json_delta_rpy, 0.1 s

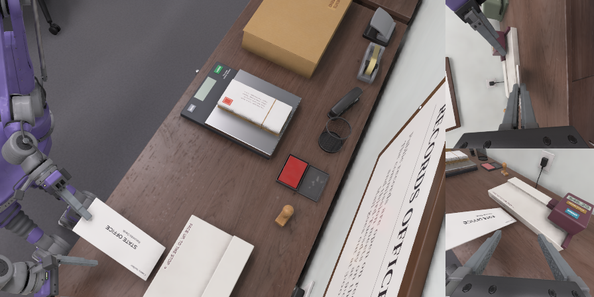R 470 -192 133, 62 45 -64, 62 -78 5, 80. L 354 -61 127, 87 -18 -46, -47 0 -89, 3. Camera 767 -311 1274, -15 46 -87, 88 46 10

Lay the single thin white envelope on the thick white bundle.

{"left": {"position": {"x": 0.2, "y": 0.0, "z": 0.3}, "grip": 0.00}}
